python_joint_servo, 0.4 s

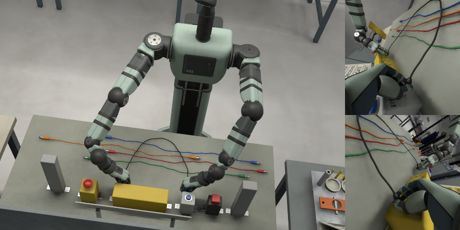R joints 78 26 14 22 -55 -55 -79, 586 -280 51, 22 1 -98, -7 100 0, 9, tips 17 31 104, 22 53 106, 4 52 106, -9 36 47. L joints 92 8 36 57 -4 -32 -104, 585 22 53, 22 -3 -98, 9 100 -1, 7, tips 19 -30 104, 15 -52 106, 0 -49 104, -8 -36 47. Torso joints 825. Base. Camera 1435 -81 1740, -60 -1 -80, -10 99 7
right.servo_j([1.361, 0.449, 0.246, 0.392, -0.963, -0.952, -1.372])
right.gripper.move(0.009)
right.move_thumb(0.017, 0.031, 0.104)
right.move_index(0.022, 0.053, 0.106)
right.move_middle(0.004, 0.052, 0.106)
right.move_ring(-0.009, 0.036, 0.047)
left.servo_j([1.603, 0.137, 0.625, 1.002, -0.069, -0.560, -1.822])
left.gripper.move(0.007)
left.move_thumb(0.019, -0.030, 0.104)
left.move_index(0.015, -0.052, 0.106)
left.move_middle(0.000, -0.049, 0.104)
left.move_ring(-0.008, -0.036, 0.047)
torso.move(0.825)
base.move(0.000, 0.000, 0.000)

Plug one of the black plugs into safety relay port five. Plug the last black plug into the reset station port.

right.servo_j([1.348, 0.447, 0.320, 0.368, -0.876, -0.993, -1.440])
right.gripper.move(0.000)
right.move_thumb(0.017, 0.058, 0.089)
right.move_index(0.017, 0.034, 0.099)
right.move_middle(0.004, 0.034, 0.097)
left.servo_j([1.582, 0.127, 0.626, 0.937, -0.066, -0.578, -1.819])
left.gripper.move(0.000)
left.move_thumb(0.018, -0.059, 0.089)
left.move_index(0.017, -0.033, 0.098)
left.move_middle(0.004, -0.035, 0.097)
